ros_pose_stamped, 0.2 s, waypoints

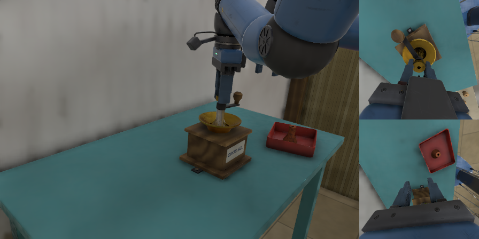R 558 -229 228, 0 0 -100, -97 -24 0, 44. L 510 -4 186, 0 0 -100, -88 47 0, 30. Base. Camera -11 501 391, 76 -55 -36, -57 -82 5
right_pose: {position: {x: 0.5578, y: -0.2286, z: 0.2277}, orientation: {x: -0.788, y: 0.615, z: 0.000, w: 0.000}}
right_gripper: {position: 0.0441}
left_pose: {position: {x: 0.5098, y: -0.0041, z: 0.1859}, orientation: {x: -0.512, y: 0.859, z: 0.000, w: 0.001}}
left_gripper: {position: 0.0302}
base: {forward: 0.0000, left: 0.0000, turn_left: 0.000}

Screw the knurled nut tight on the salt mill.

right_pose: {position: {x: 0.5583, y: -0.2285, z: 0.2274}, orientation: {x: -0.788, y: 0.615, z: -0.001, w: 0.000}}
left_pose: {position: {x: 0.5107, y: -0.0038, z: 0.1858}, orientation: {x: -0.291, y: 0.957, z: 0.000, w: 0.001}}
left_gripper: {position: 0.0273}
base: {forward: 0.0000, left: 0.0001, turn_left: 0.000}
